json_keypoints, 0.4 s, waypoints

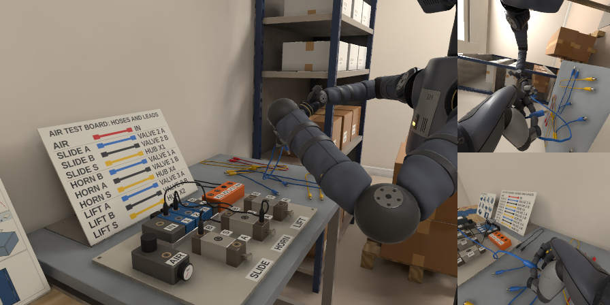R 474 -256 991, 5 63 -78, 99 5 11, 0, tips 17 36 105, 19 56 108, 7 45 63, -10 42 56, -22 42 51. L 472 -12 1031, 37 -61 -70, 57 74 -34, 1, tips 17 -34 107, 19 -55 109, 6 -45 62, -10 -43 56, -22 -42 51. Base. Camera 448 938 1251, 18 -95 -25, -98 -19 0
{"right": {"points": [467.6, -331.2, 1083.7, 464.2, -256.3, 989.5, 484.1, -255.4, 991.6], "thumb": [16.7, 36.1, 105.5], "index": [19.0, 56.0, 108.2], "middle": [6.7, 44.8, 62.9], "ring": [-10.4, 41.9, 56.3], "little": [-22.0, 41.8, 51.0]}, "left": {"points": [427.4, 60.6, 1114.9, 477.8, -4.6, 1027.1, 465.9, -20.0, 1034.1], "thumb": [17.2, -34.3, 106.6], "index": [18.6, -55.1, 108.9], "middle": [6.4, -44.8, 62.4], "ring": [-9.8, -42.7, 55.5], "little": [-22.1, -42.0, 50.7]}, "base": [0.0, 0.0, 0.000]}

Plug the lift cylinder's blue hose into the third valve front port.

{"right": {"points": [496.5, -308.4, 1099.7, 489.0, -211.1, 1029.2, 508.5, -208.8, 1033.1], "thumb": [20.7, 54.1, 94.5], "index": [22.8, 36.1, 93.6], "middle": [6.7, 44.9, 62.9], "ring": [-10.2, 43.7, 55.4], "little": [-21.6, 41.8, 50.8]}, "left": {"points": [412.2, 63.7, 1104.1, 484.1, 22.5, 1016.7, 477.0, 4.5, 1021.7], "thumb": [19.2, -46.8, 100.1], "index": [21.6, -42.6, 101.4], "middle": [6.4, -44.6, 63.0], "ring": [-9.9, -42.2, 55.8], "little": [-21.7, -42.0, 50.7]}}
